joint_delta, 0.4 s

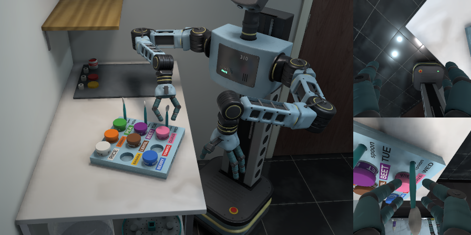R joints 81 62 -81 132 -104 61 111, 440 -94 915, 36 45 -82, -77 63 0, 34, tips 19 -25 131, 19 25 132, -19 25 131, -19 -25 131. L joints 88 44 -74 85 -93 104 -50, 532 237 949, 0 0 -100, 0 -100 0, 112, tips 19 66 131, 19 -66 131, -19 -66 131, -19 66 131. Torso joints 608. Base. Camera 1218 635 1676, -61 -53 -58, -67 74 2

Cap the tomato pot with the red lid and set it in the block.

R501609523568558494450501t500500500i500501500m500500500r500500500 L500500500501500500501500 B500500500
